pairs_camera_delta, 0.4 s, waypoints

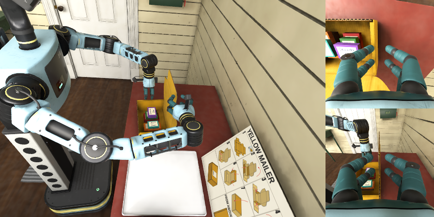R 66 -35 794, -16 -53 83, 98 -2 18, 24, tips 18 -21 130, 19 19 130, -19 19 130, -19 -19 130. L -85 -78 1092, -7 75 66, -14 -66 74, 23, tips 18 19 131, 19 -20 131, -19 -20 131, -19 20 131. Base. Camera 1594, 8 -72 -69

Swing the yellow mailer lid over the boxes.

R: position x=-5 y=-18 z=+28 rotation rx=+0.0 ry=-0.1 rz=-0.1 grip=-10 thumb thumb_x=+0 thumb_y=+5 thumb_z=-1 index index_x=+0 index_y=-7 index_z=-1 middle middle_x=+0 middle_y=-6 middle_z=-1 ring ring_x=+0 ring_y=+7 ring_z=-1 | L: position x=-1 y=+8 z=+7 grip=+1 thumb thumb_x=+0 thumb_y=+0 thumb_z=+0 index index_x=+0 index_y=+0 index_z=+0 middle middle_x=+0 middle_y=+0 middle_z=+0 ring ring_x=+0 ring_y=-1 ring_z=-1 | base forward=-1 left=+0 turn_left=+0.0
